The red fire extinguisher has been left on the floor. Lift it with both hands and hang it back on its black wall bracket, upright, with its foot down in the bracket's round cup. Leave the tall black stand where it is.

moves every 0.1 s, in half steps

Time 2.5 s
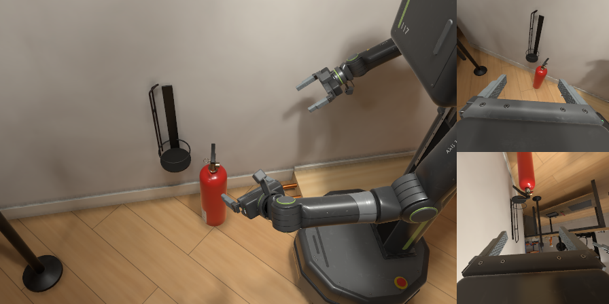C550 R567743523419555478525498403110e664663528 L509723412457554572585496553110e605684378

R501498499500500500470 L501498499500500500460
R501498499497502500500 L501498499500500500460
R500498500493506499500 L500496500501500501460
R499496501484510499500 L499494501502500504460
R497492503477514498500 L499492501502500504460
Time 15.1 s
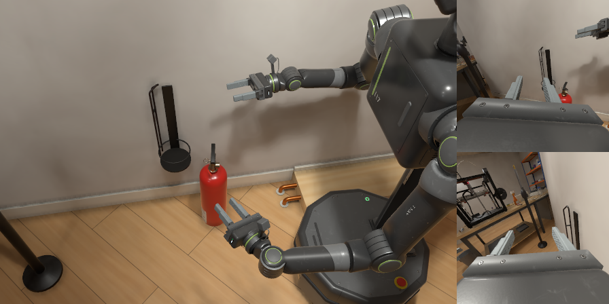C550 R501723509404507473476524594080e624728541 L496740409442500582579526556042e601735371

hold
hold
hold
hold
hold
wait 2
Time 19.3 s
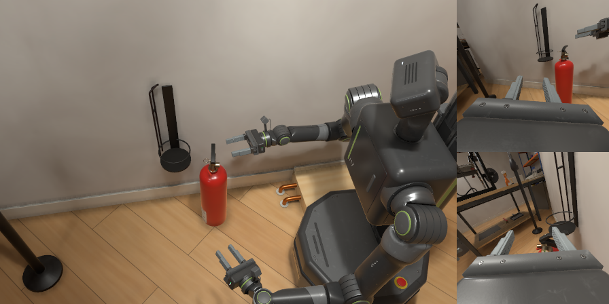C550 R501796509404507473476524594080e624798540 L496813409442500582579526556042e601805371

R502538499e499542498 L502538499e500540500
R502538499e499542498 L500538500e500540500
R502538499e499542498 L500540500e500540500
R500540500e499542498 L500540500e500540500
R500538500e499542498 L502540499e500540500
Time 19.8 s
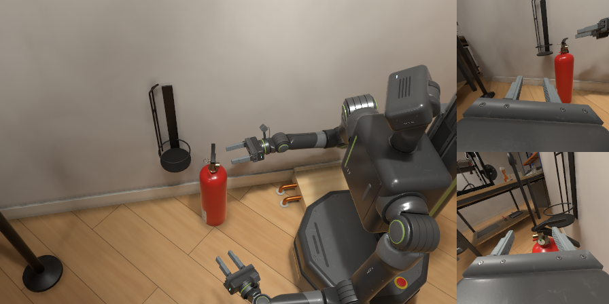C550 R501807509404507473476524594080e624810540 L496824409442500582579526556042e601817371

R502536499e497540499 L502538499e500540500
R502538499e499540498 L502538499e500540500
R502538499e499540498 L500536500e500540500
R500536500e498540501 L500538500e500540500
R500532500e496540501 L500534500e500540500
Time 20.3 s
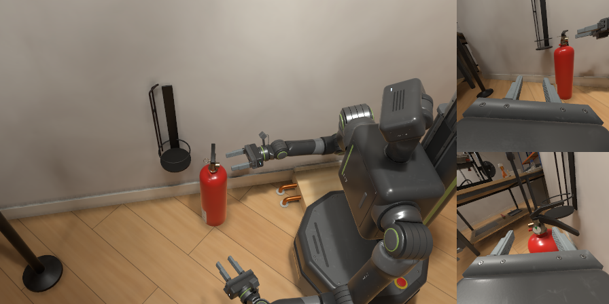C550 R501817509404507473476524594080e624821540 L496834409442500582579526556042e601828371

R500528500e497538503 L500528500e500540500
R502522499e497532503 L501522497e502534499
R502516499e498522501 L501516497e500522500
R502508499e499512498 L500510500e500510500
hold
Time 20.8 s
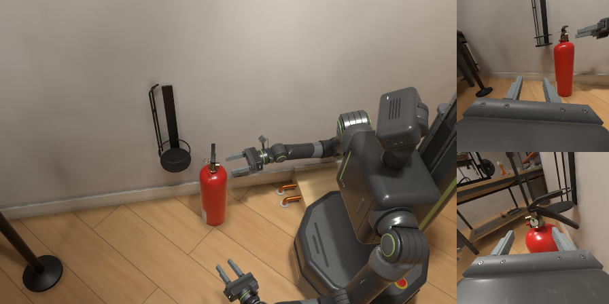C550 R501823509404507473476524594080e624828541 L496839409442500582579526556042e601835371

R500500500
L502500499
hold
hold
R486502494
R467506490500502500500
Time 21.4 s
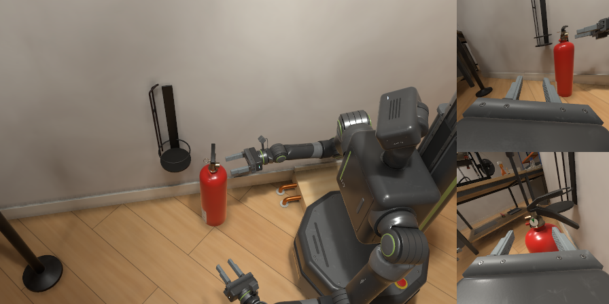C550 R499823508404507473476524594080e623828540 L496840409442500582579527556042e601835371

R449506485
R440504484
R442502483
R449502485
R460502488
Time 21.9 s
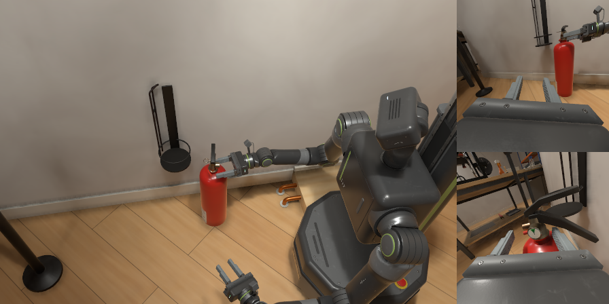C550 R484825504404507474476524594080e608833532 L496840409442500582579526556042e601835371

R470500493500500500486
R482498502
R490496509
R496496508
hold
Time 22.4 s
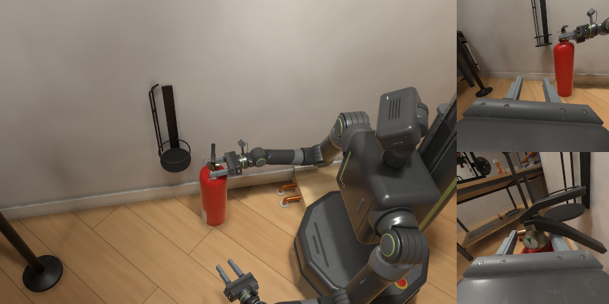C550 R479825505404507474476524594066e603832532 L496840409442500582579526556042e601835371

hold
R503498501501500502460
R503498501501500502460
R502500499502500499490
R502500499504500499490
R502500499504500499490
R502502499504500499490
hold
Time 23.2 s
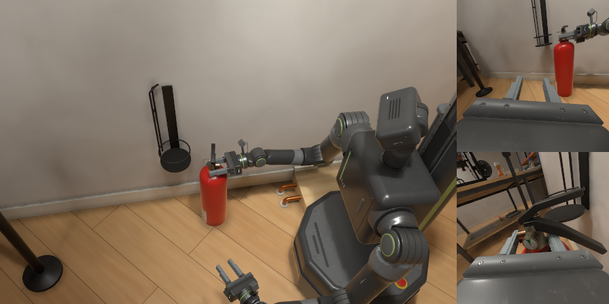C550 R479824505404505474476525594056e603832532 L496840409442500582579526556042e601835371

hold
hold
hold
R502496499503504497500
R501490502503512497500
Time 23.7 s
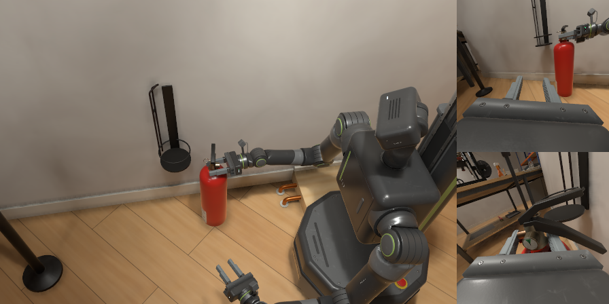C550 R479824505403505475477525594056e603833532 L496840409442500582579526556042e601835371

R499488503503522497500
R499488504504530499500
R500488506504534499500
R500488506504536499500
R500488506504536499500
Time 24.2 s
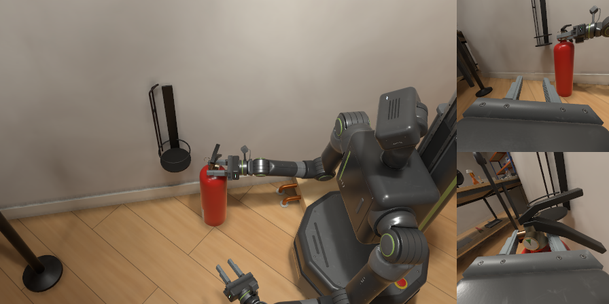C550 R479824507400506505507526596057e604837517 L496840409442500582579526556042e601835371

R500488506504536499500
R500488506503536497500
R501488508503536497500
R502488508503538497500
R502488508503538497500
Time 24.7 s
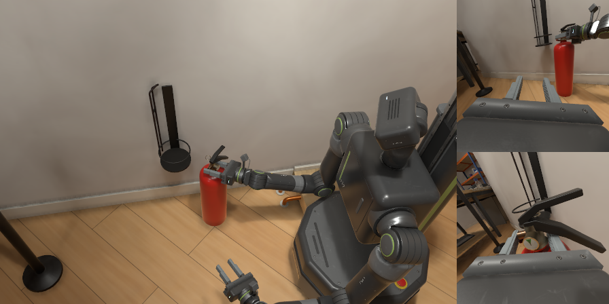C550 R479824509408505539539525589056e600839499 L496840409442500582579526556042e601835371

R504488505503536497500
R504488507501536496500
R504488507501538496500
R506488504501538496500
R506488504501536496500
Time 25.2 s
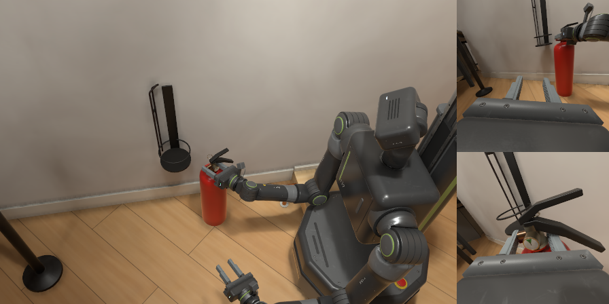C550 R479824511426506567566525571056e592836486 L496840409442500582579526556042e601835371

R506488504501536496500
R506488506501538496500
R508488506501538496500
R508488504499536496500
R508488504499536496500
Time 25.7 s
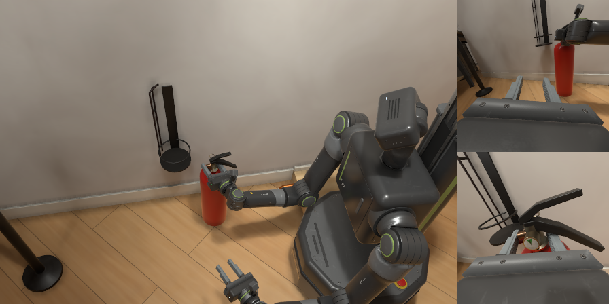C550 R481824513453506588586525545056e579832481 L496840409442500582579526556042e601835371

R508488504499538496500
R508488504499538498500
R509488503497536499500
R509488501497536499500
R509488501497536499500
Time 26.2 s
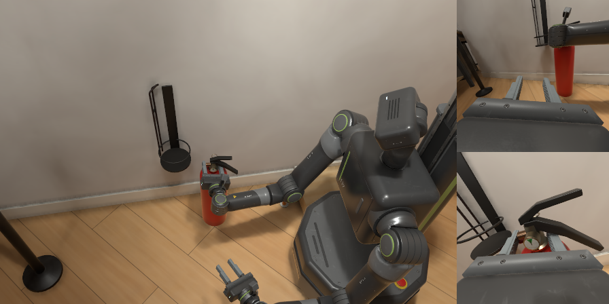C550 R483824514482505598596524517056e563823481 L496840409442500582579526556042e601835371

R507490502497534499500
R505496503497526499500
R504502501497516499510
R503508501496508499508
R498514501496504499514
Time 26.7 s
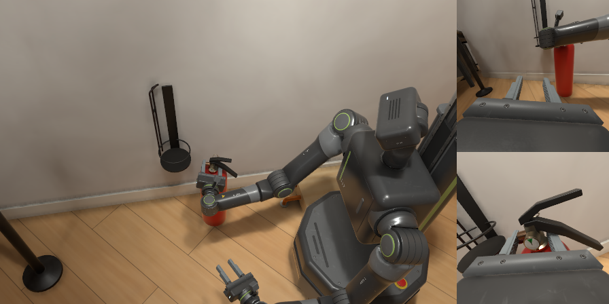C550 R483824514502505600597524497056e552816481 L497840409442500582579527556042e601835371

hold
hold
hold
hold
hold
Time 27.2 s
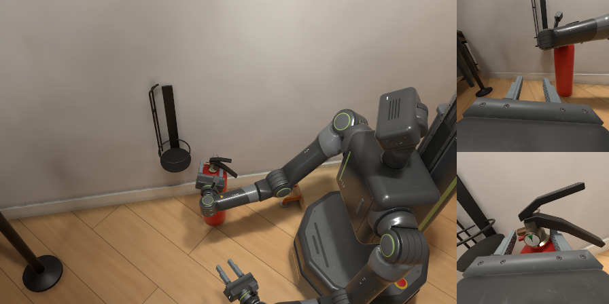C550 R483826514502506600597524497070e551815481 L496840409442500582579526556042e601835371

R501500497
R502498480500500500500
R501496458
R500494429
R500492414
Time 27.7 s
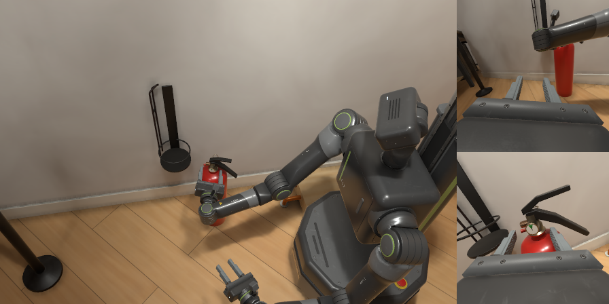C550 R483825505502506600597524497070e549811476 L496840409442500582579526556042e601835371

R502494441
hold
hold
hold
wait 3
R501498504
